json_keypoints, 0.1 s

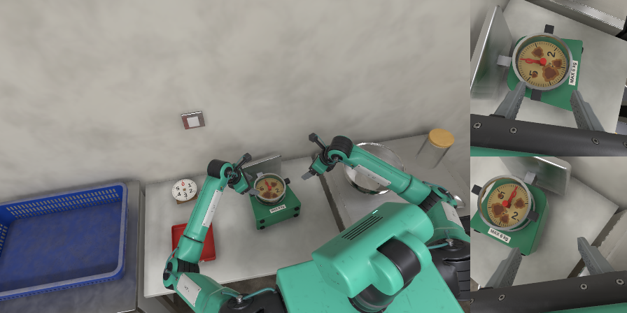R 616 -142 227, 32 29 -90, 65 -76 -1, 83. L 621 98 208, 7 -56 -83, -99 -13 0, 66. Base. Camera -67 244 1318, 60 -8 -79, -23 -97 -8
{"right": {"points": [577.7, -176.8, 334.7, 582.7, -102.7, 227.2, 650.1, -180.6, 226.0]}, "left": {"points": [612.1, 165.1, 306.9, 577.9, 92.9, 207.5, 663.5, 103.8, 207.6]}, "base": [0.0, 0.0, 0.000]}

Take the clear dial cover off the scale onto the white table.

{"right": {"points": [584.2, -162.0, 326.5, 587.2, -91.6, 216.6, 654.6, -169.5, 216.8]}, "left": {"points": [615.5, 156.3, 295.9, 578.8, 89.4, 193.7, 664.7, 98.1, 193.7]}}
